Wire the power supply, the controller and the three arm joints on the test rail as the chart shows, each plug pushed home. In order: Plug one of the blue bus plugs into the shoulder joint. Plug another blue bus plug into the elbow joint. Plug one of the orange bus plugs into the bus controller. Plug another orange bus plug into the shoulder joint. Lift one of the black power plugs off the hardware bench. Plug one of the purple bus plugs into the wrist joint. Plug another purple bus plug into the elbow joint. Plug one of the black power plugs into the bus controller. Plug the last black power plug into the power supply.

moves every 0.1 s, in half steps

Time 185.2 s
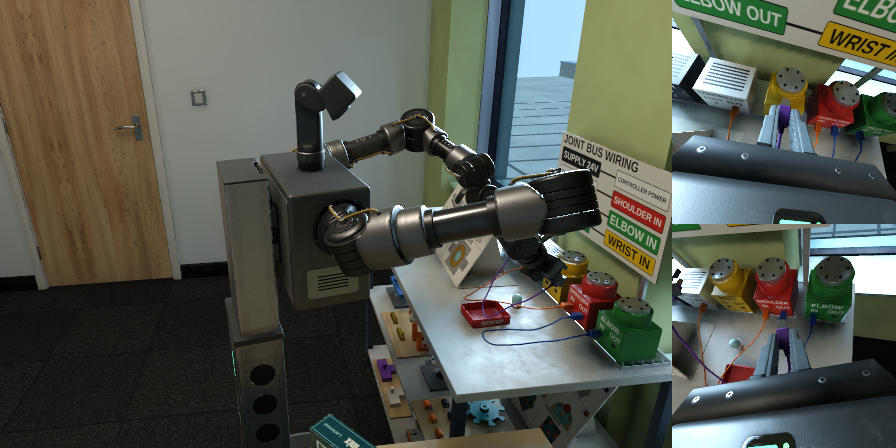C523 R630659528564569533545501411016e590579450 L637657585578561509512500401016e556586627

R510554478498512505500 L501600502
R510554478498512505500 L502598499
R509552481498510505500 L502588504
R508548483497510503500 L499574509
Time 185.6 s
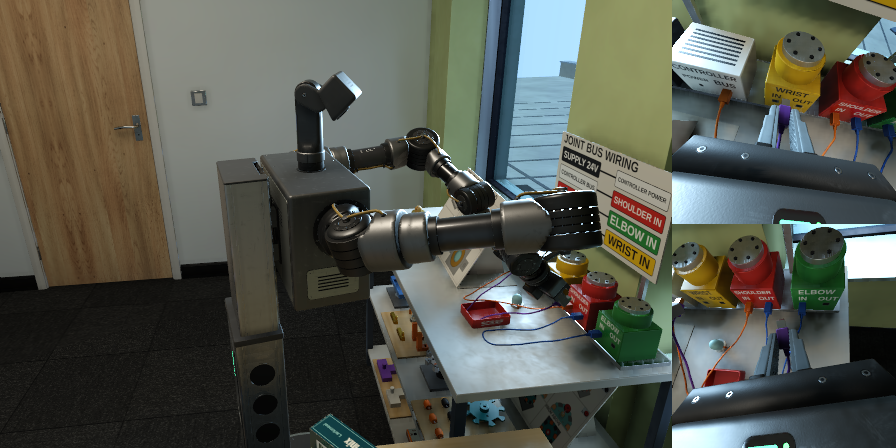C523 R632670524564572527538501408016e592587451 L638676585578562510512501401016e559599626

R504540485497508503500 L499564513
R503532488497506503500 L502558514
R504524490497506503500 L501550513e497528499
R503522492 L500542511
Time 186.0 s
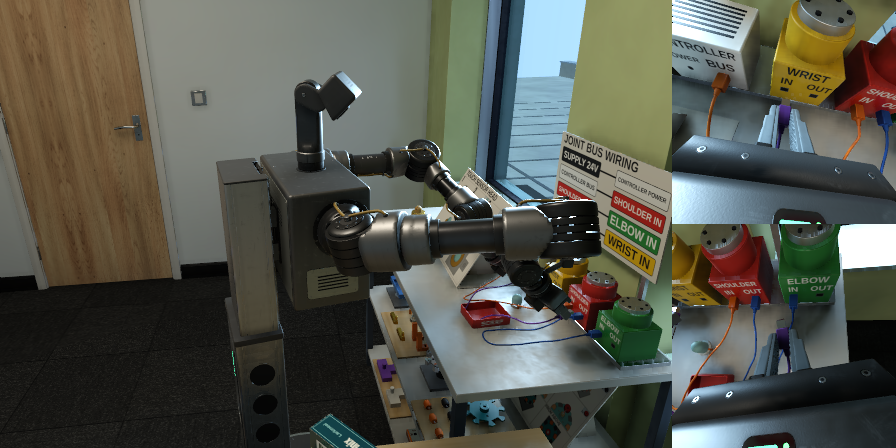C523 R633677521564574523534500406016e594591452 L638688588578562510512501401016e559608627

L501522506
R500504500500502500500
hold
R500498500500500500500
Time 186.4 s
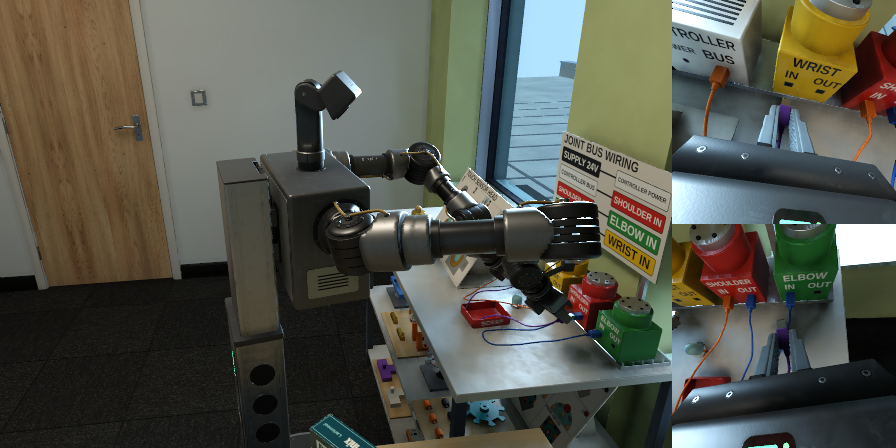C523 R634679521564574521532500405016e594592453 L638692589578562510512500401016e559609627

hold
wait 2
R498500501
hold
L499500498
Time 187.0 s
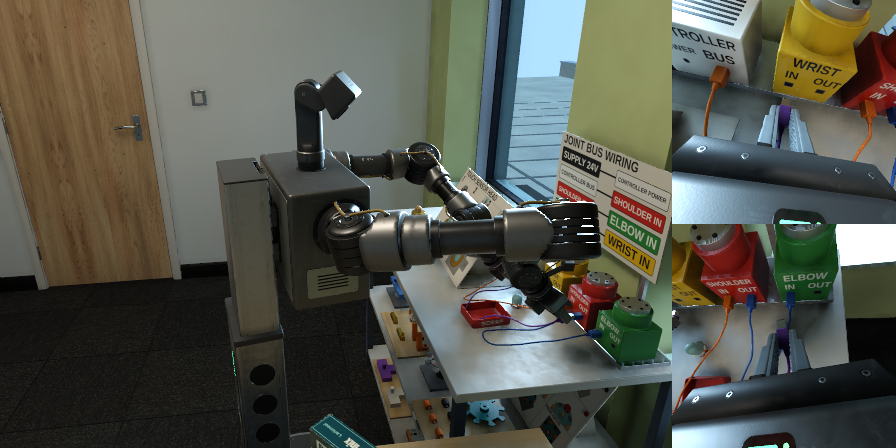C523 R634679521563574521532500405016e594592453 L638692589578562510512500401016e559609627

hold
hold
hold
L516500502
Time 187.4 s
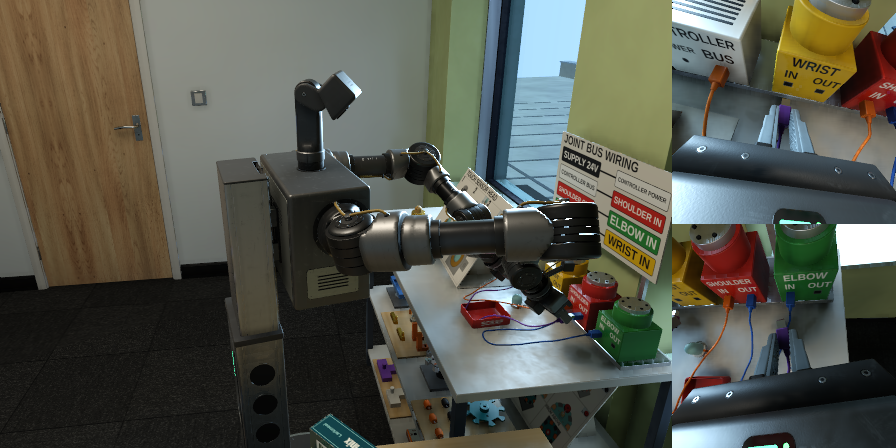C523 R634679521563574521532500405016e594592453 L638692588578562510512500401016e559609627

L530500505
L532500504
L524498505
L517498504
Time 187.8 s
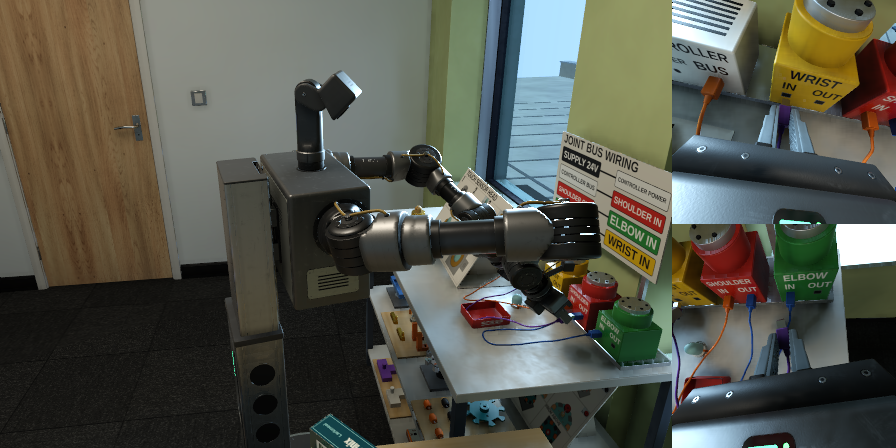C523 R634679520563574521532500405016e594592453 L644692589578562510512500401016e559610625

L514500503
L513500501
L511500500
L509500501
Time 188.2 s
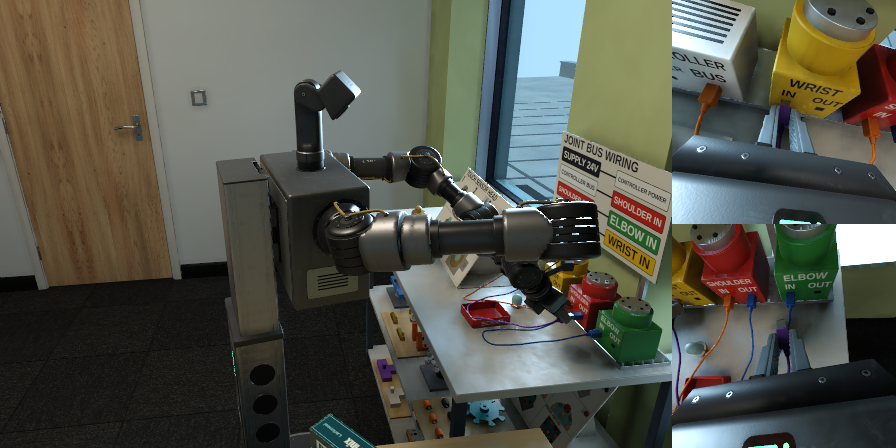C523 R633679521564574521532500405016e594592453 L646692589578562510512501401016e559611623

hold
hold
R501500497
L502500499
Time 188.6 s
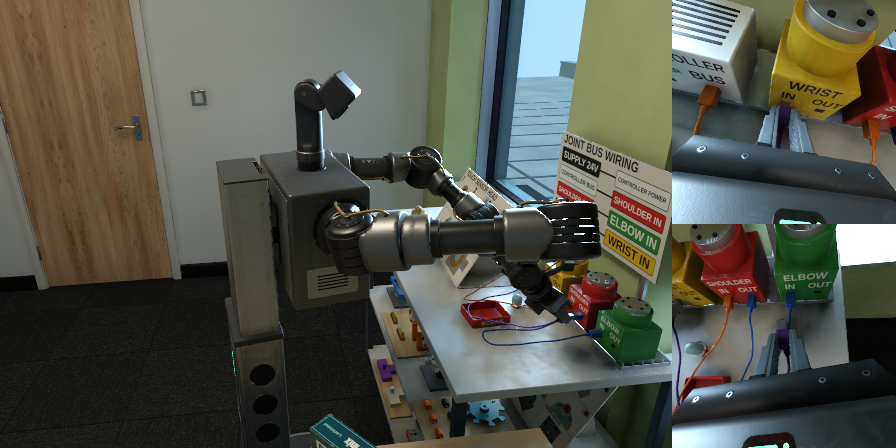C523 R633679520563574521532500405016e594592453 L647692590578562510512500401016e560611623

R500500500
L503500501
L504500500
L509500501
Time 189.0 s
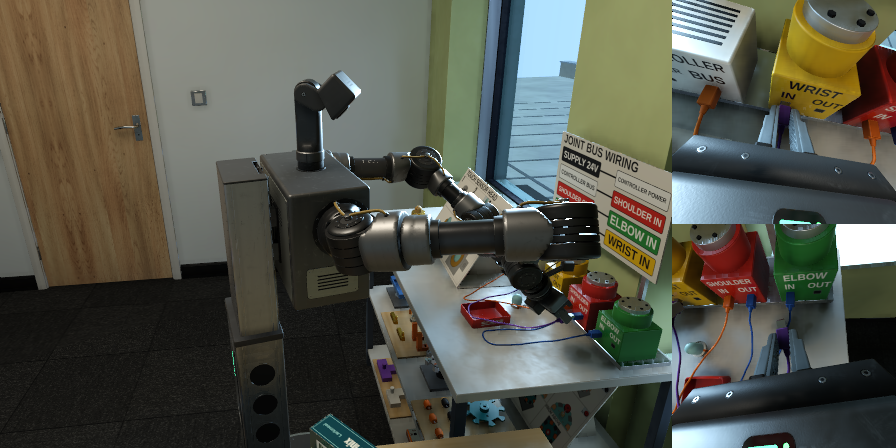C523 R633679520563574521532500405016e594592452 L647692590578562510512500401016e560611623

L515498500
L520500502
L520500502
L522500500498500496500
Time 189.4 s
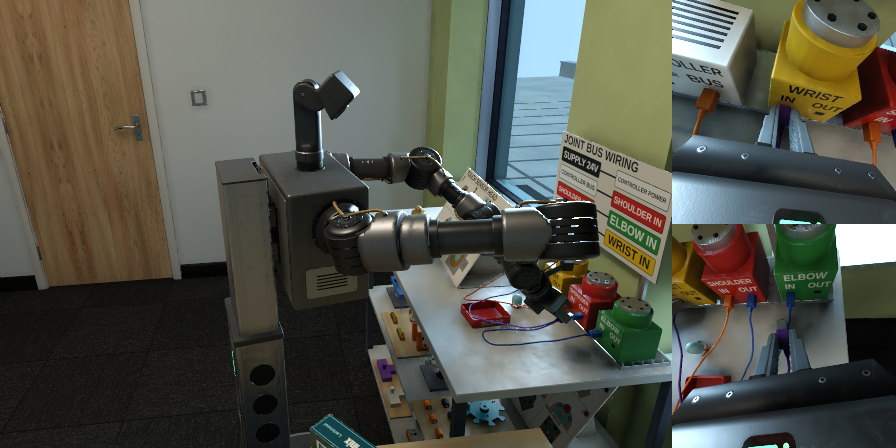C523 R633679520564574521532500405016e594592453 L648692590578562510512501401016e560612622

L513500499
L506500499
L502500499
L499498498
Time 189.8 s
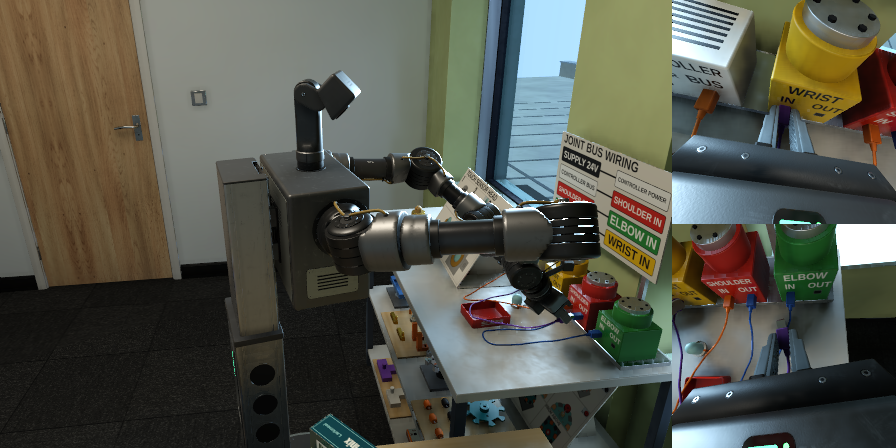C523 R633679521564574521532500405016e594592453 L648692590578562510512500401016e560612623

L497498497
L497498499
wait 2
L499500498500500500517
L499496498
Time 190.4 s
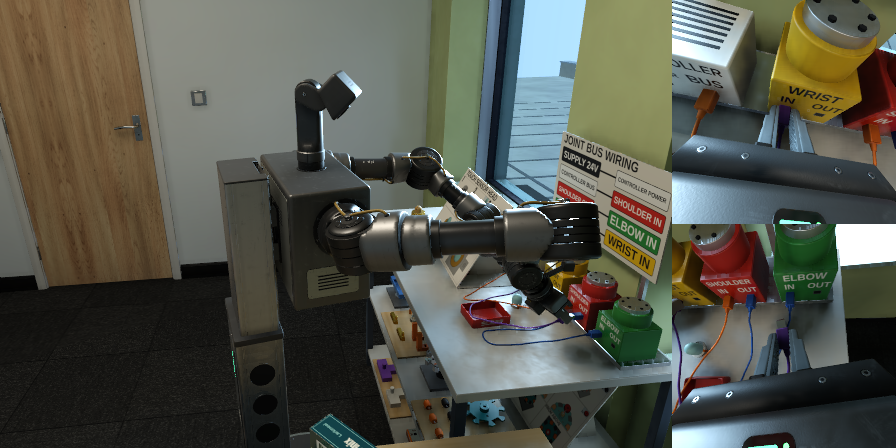C523 R634679520563574521532500405016e594592452 L648692590578561510512500401016e560612623

L499478498
R502500499 L498454496
R509508490499506503500e500512496 L497430493
R518518477499512507500e500524489 L495412489e497436503
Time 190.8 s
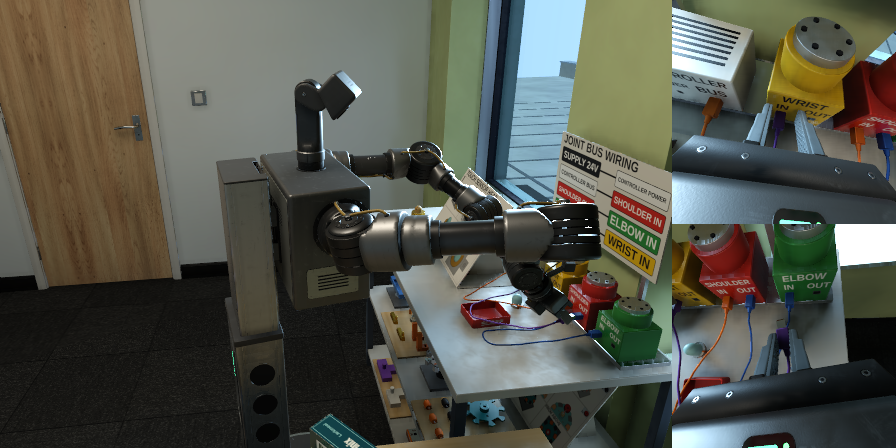C523 R634679520563574521532500405016e594593452 L648686589578561510512500401033e559606624

R524526466498516510500e500524489 L496400486e495426498
R528528460498518510500 L497394484
R530530459498520510500 L494390485
R532528463498520510500 L492388492
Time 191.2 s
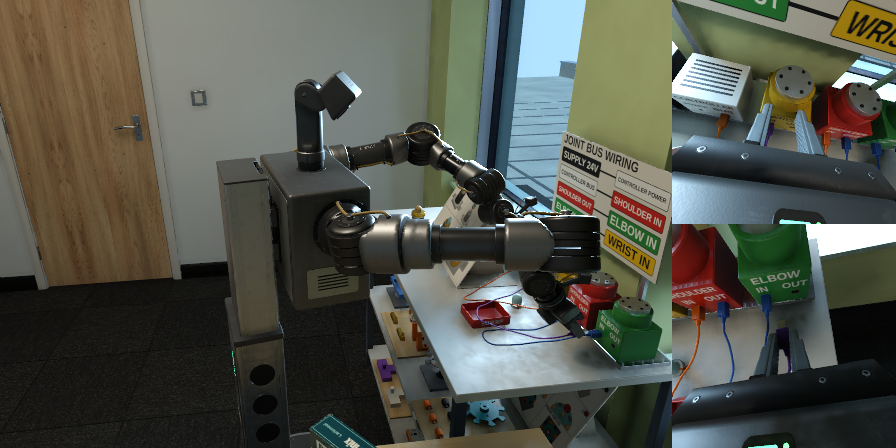C523 R639685513560579513521500402016e594597451 L647665586578561509512500401033e558592624

R530528474499514507500 L491390499
R530526485500508504500 L488390503
R530524494499504503500 L478394509500502500500e472424516
R528520499 L467398519500504500500
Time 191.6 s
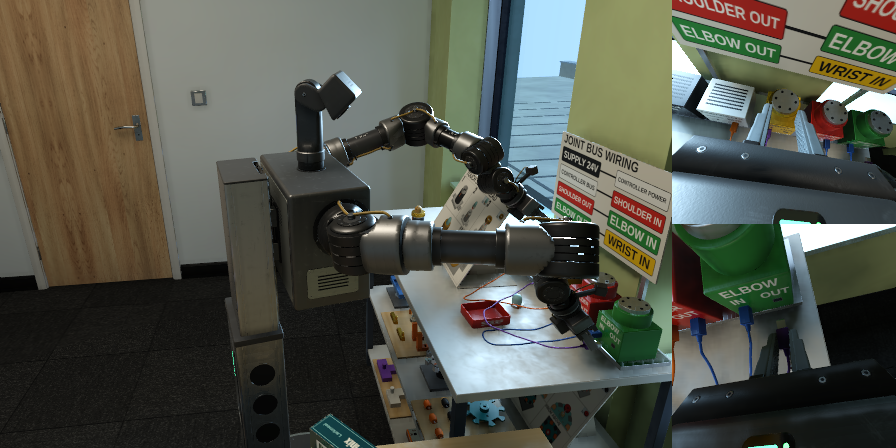C523 R647691508557582507512500401016e595600452 L644640586579561509511500401033e554577626

R516510502 L453414537500506500500
L439432552499508498503
R499498503 L427454564499512498500
L421470569499514498504
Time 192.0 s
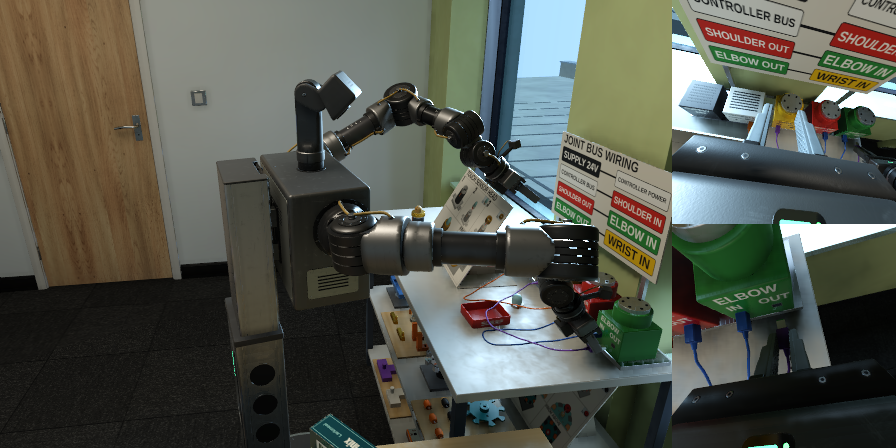C523 R649692508557582506511500401016e595602453 L635627593580560505507500400033e544566641

L418480572499514498500
L418482572501514497500
R500500500 L417484570501514497500e415496601
L419484569499514498503e408500596
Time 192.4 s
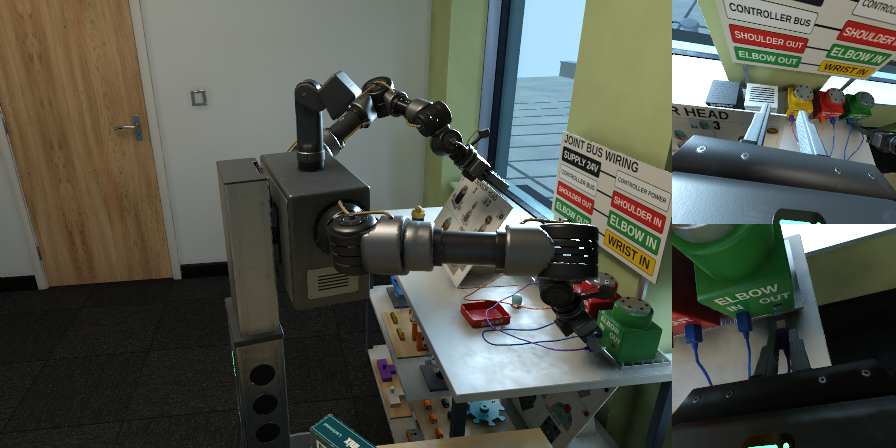C523 R649692509557582506512500401016e595602453 L616621609581558497496500400037e528564662

L420484567499514498500
L427484564499512498500
L443490550500510500500
L460494534500506500500
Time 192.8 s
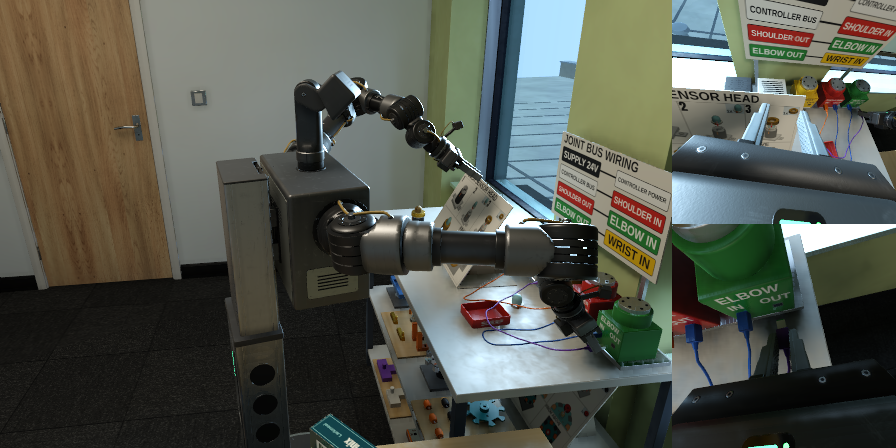C523 R649692509557582506512500401016e595602453 L602618621582557491489500401040e510567679

L480498515500504500500
hold
hold
hold
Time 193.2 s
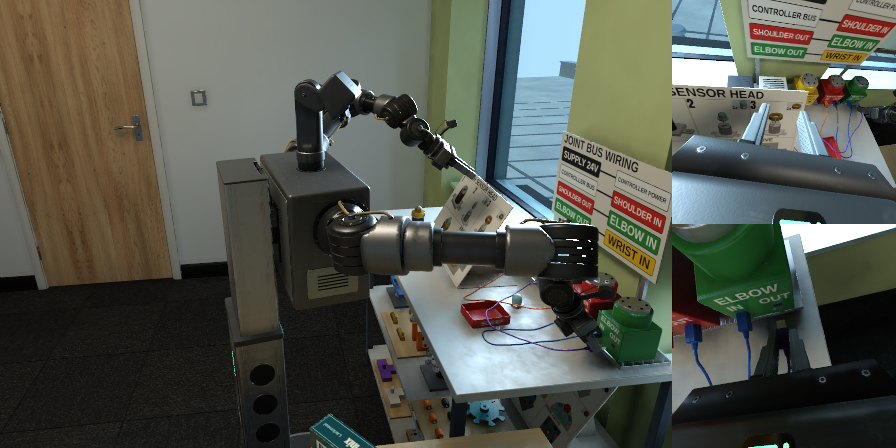C523 R649692509557582506511500401016e595602453 L598618624581557488486500401040e506568681

hold
hold
R513500501
R525500502
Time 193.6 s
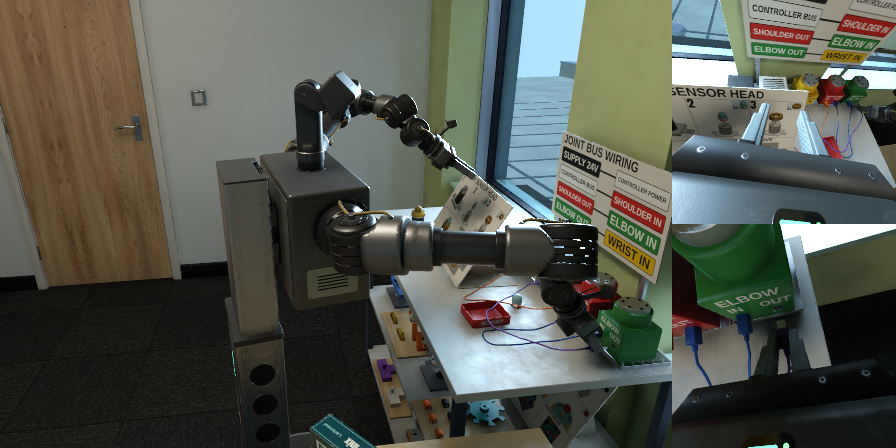C523 R650692509557582506511500401016e595602453 L598618624581557489486500401040e507568681

R526500504
R519500503
R513498501
R511498500
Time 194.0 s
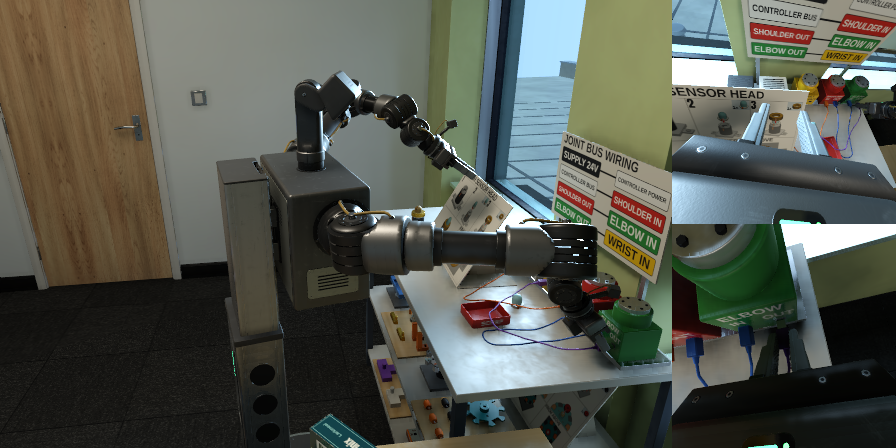C523 R654692509557582506511500401016e596602455 L599618624581557489486500401040e507568681

R512498502
R512500502
hold
hold
hold
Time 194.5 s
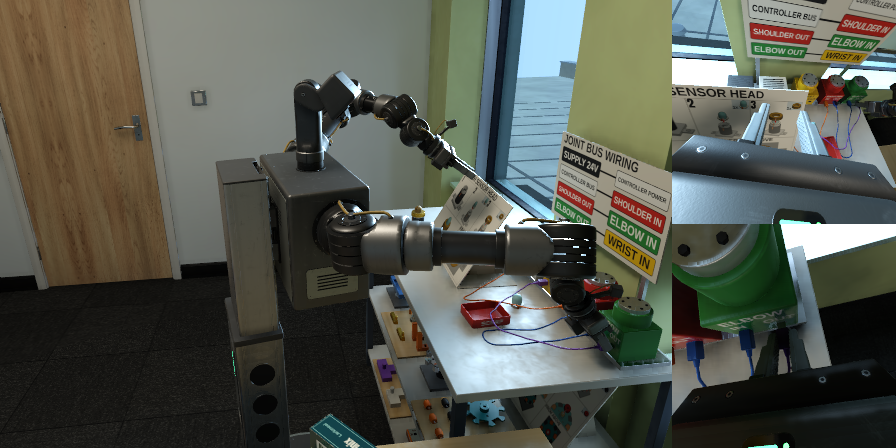C523 R655692509557582506512500401016e596602456 L598618624581557489486500401040e507568681

R512500502
R516500502
R516500502
R519500503
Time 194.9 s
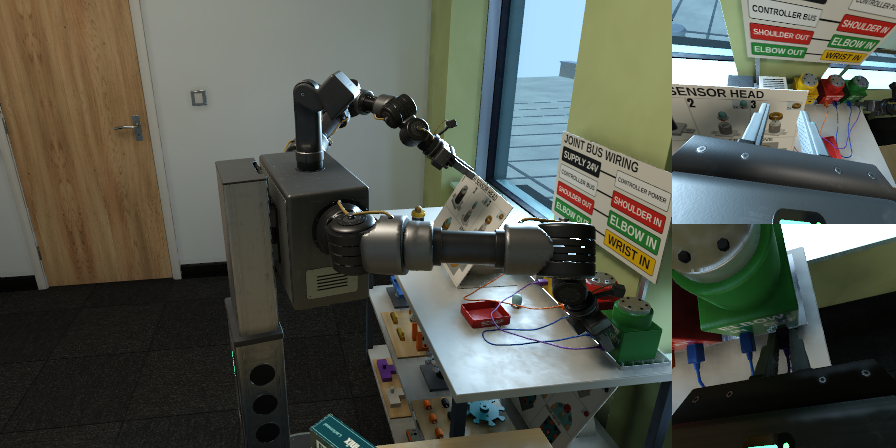C523 R656692510556583506512500401016e596603456 L598617624581557489486500401040e507568681

R519500503
R519500503
R509500501
R503500501
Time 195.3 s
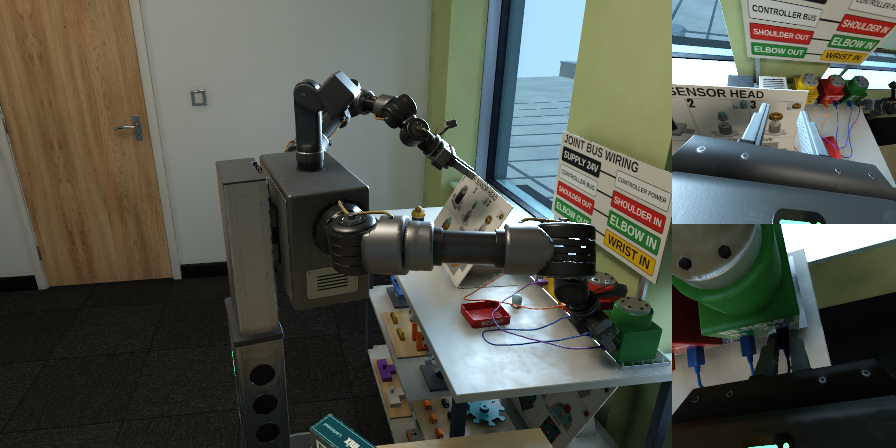C523 R657692510556582506512500401016e596603457 L598618624581557489486500401040e507568681

R500500500e500494500
R496500500
hold
hold
R496498500
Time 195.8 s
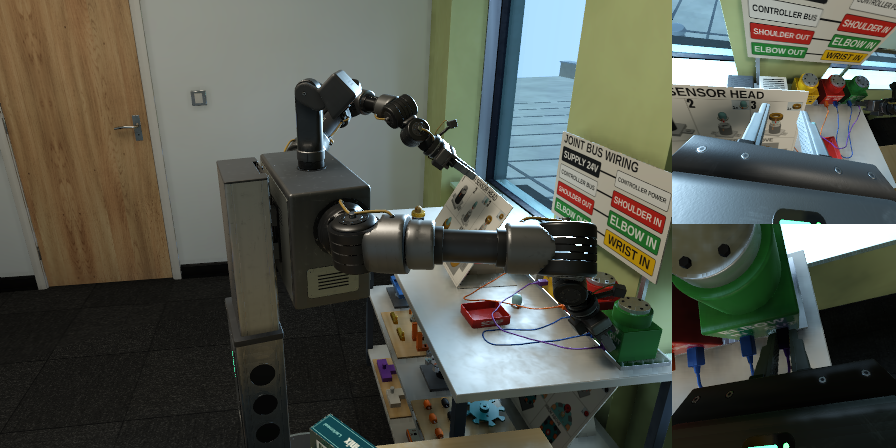C523 R657692510557582506511500401016e596602457 L599618624581557489486500401040e507568681

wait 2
R497500499501500502517 L499498498
R497496499
R488482498
R480462500
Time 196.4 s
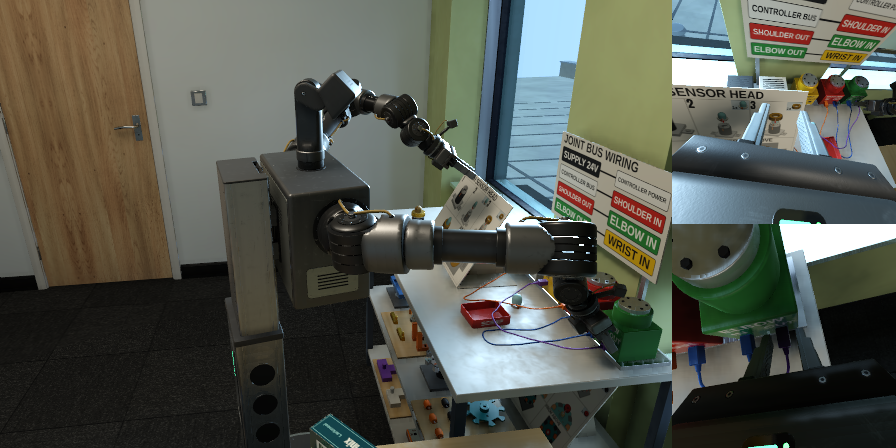C523 R656691509557582507511500401033e596601456 L599618623581557489486500401040e507568681

R469442504501498497500 L499500503
R463426509500494496500
R459416522501486491500
R459410537502478488500e484446483
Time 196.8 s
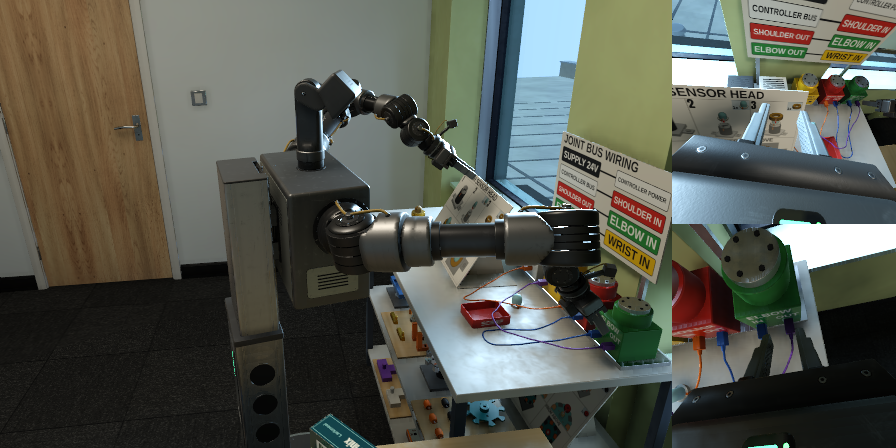C523 R649677512559580510516500401033e594593451 L599618624581557489486500401040e507568681

R461408545503474486500e482446484
R461408547503472488497e481452482
R462408549505472487500e480452484
R459408548505472487500e480456484
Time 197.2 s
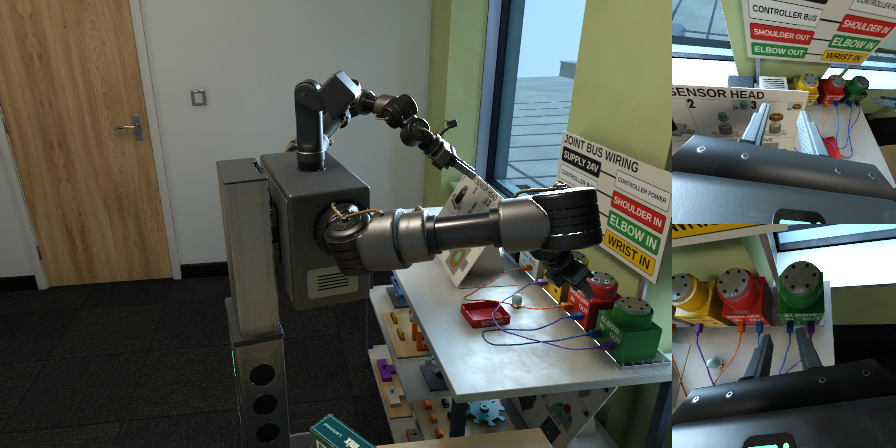C523 R641658521564574524534500406033e590582448 L599618624581557489486500401040e507568681

R459408548505474487500e480460484
R459406548507474486500e480462483
R460408550507472486500e478464483
R458408548508472488500e478466483
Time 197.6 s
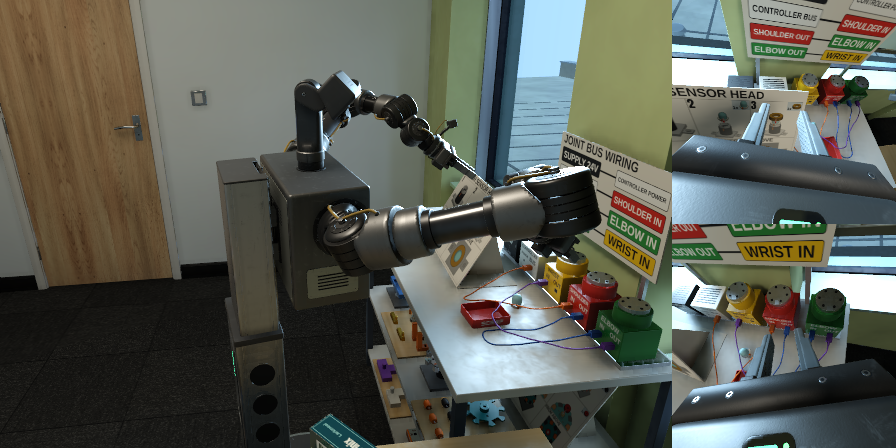C523 R633639531565566539552500414030e586574445 L599618624581557489486500401040e507568681

R461412545508474488500e478470483
R463416542509476490500
R471436534508482492500
R480456524505488496500
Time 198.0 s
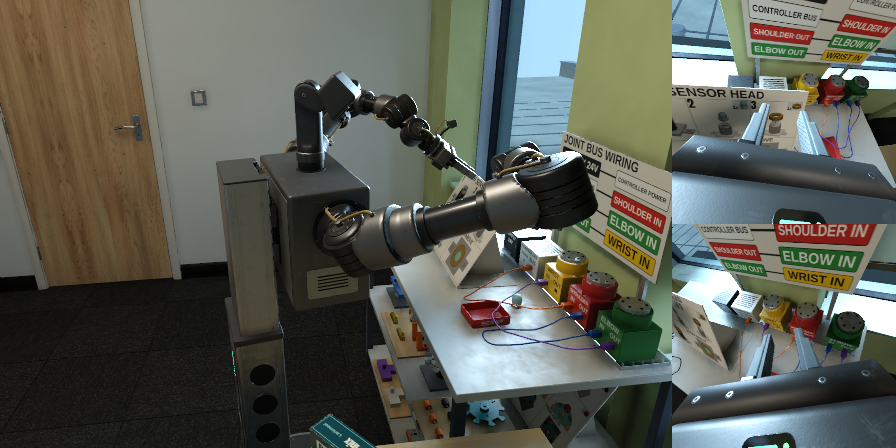C523 R625623539562559552565500424030e582569442 L599618624581557489486500401040e506568681

R490478513503494497500
hold
hold
hold
hold
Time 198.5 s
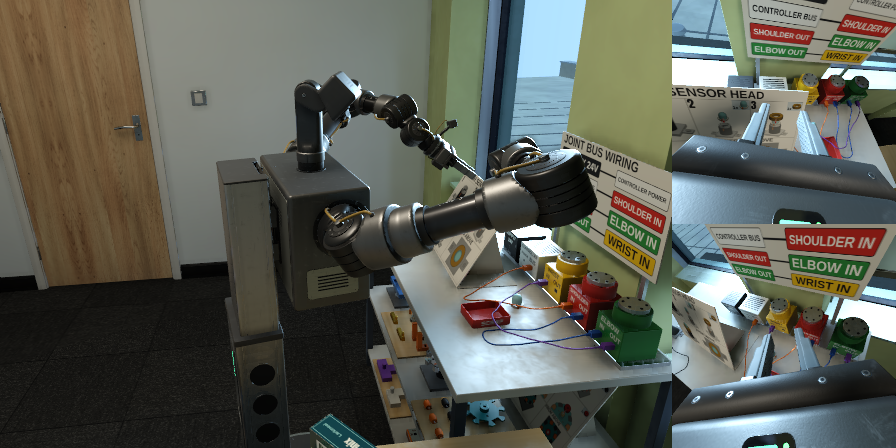C523 R624620540561557555567500426030e581568442 L599618624581557489486500401040e506568681

hold
B500500503
B500500510
B500500519
B500500526
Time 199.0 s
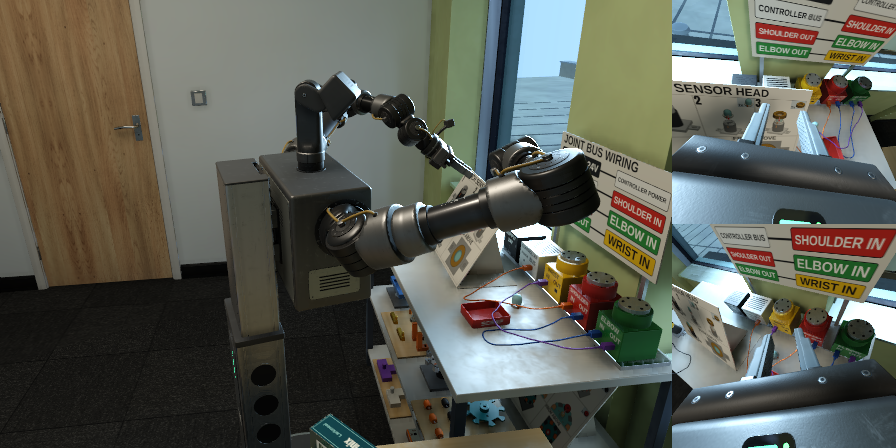C523 R624620543560557556568500427030e584568445 L597618626581557490488500401040e502568682

R499500503500498500500 L497500503 B500500533
R499500503 B500500540
B500500547
L498500501 B500500551
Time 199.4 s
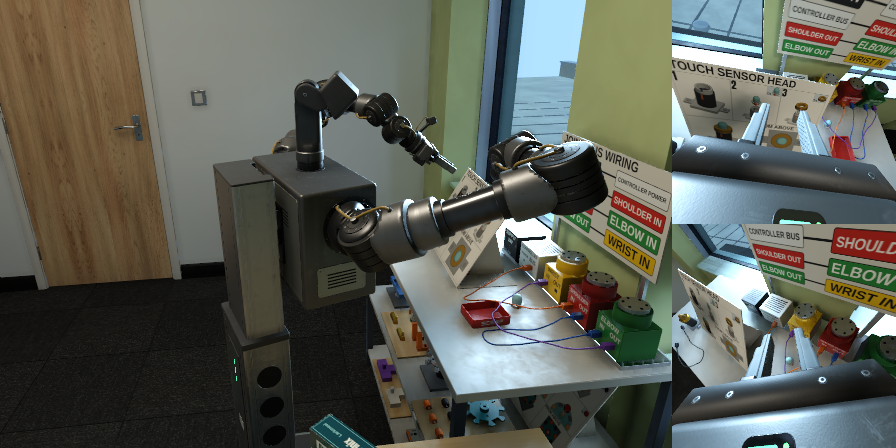C523 R622620563552557564577500437030e594569459 L585618642582557501501500400040e485568685

B500500558
R499498503 L497500503 B500500563
B500500568
B500500571
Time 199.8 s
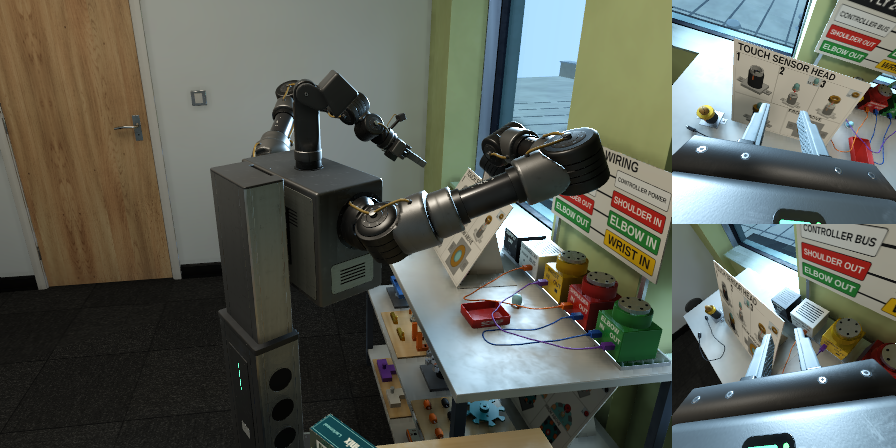C523 R615620592539557572588500453030e607569484 L562618662580557516520500402040e456569686

R498500501 B500500574
L499498498500498500500 B500500579
B500500581
B500500582
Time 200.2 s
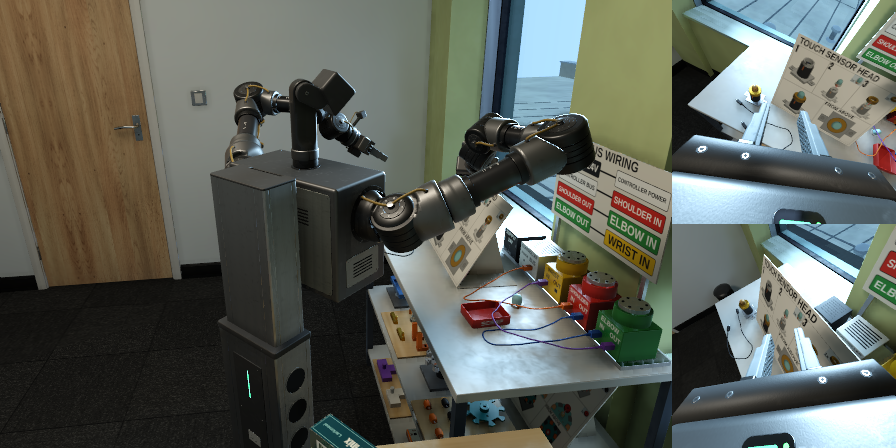C523 R597620625520557579597500475030e616569519 L530618681574557535543500410040e422568679

L498500501 B500500582
B500500583
B500500582
B500500580
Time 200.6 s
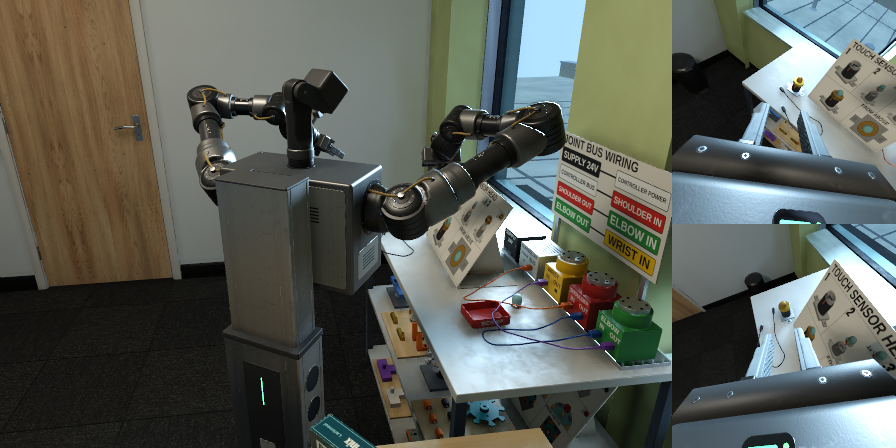C523 R572620654500557582600500500030e616569556 L493618692563557552564500423040e388568662

B500500580
B500500577
B500500573
B500500570
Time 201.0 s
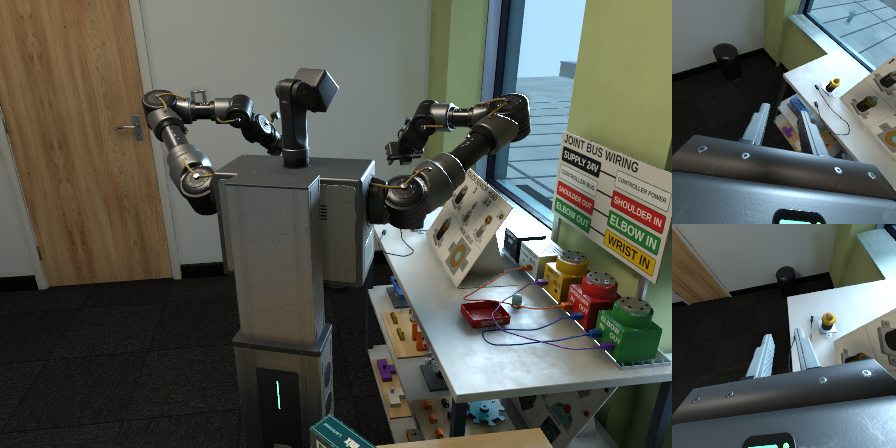C523 R545620673483557580598500520030e607569590 L460618693551557564579500438040e361568640

B500500564
B500500559
B500500554
L504500498 B500500549
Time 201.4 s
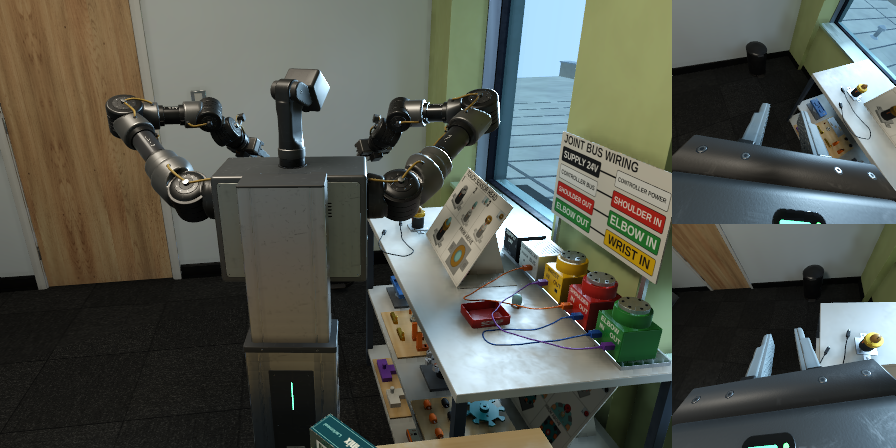C523 R515620686467557575591500541030e595569614 L427618688536557574590500456040e344568618

B500500543
R502500499 B500500535
R504500498 L503498501 B500500528
B500500521
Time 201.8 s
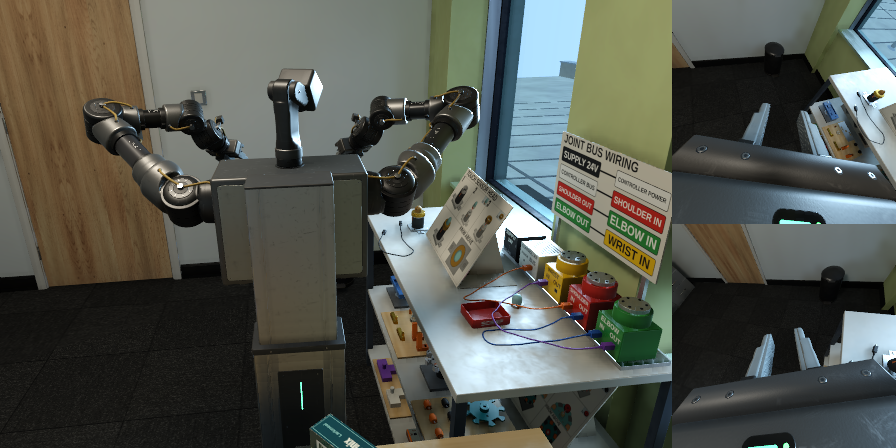C523 R498620690458557571586500551030e586569628 L411618682527557577594500467040e336568604

B500500514
R504500498 L503500501500502500500
hold
hold
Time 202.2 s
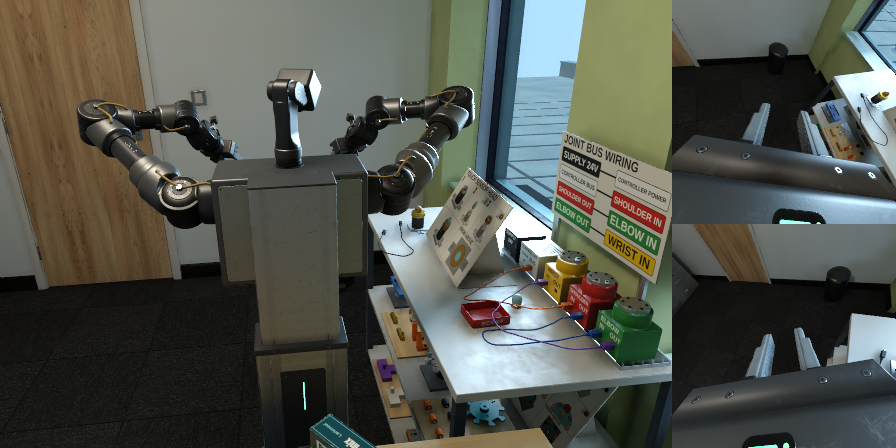C523 R494620691457557570585500553030e584569631 L408618681526557578595500468040e334568601

hold
hold
hold
B501500500
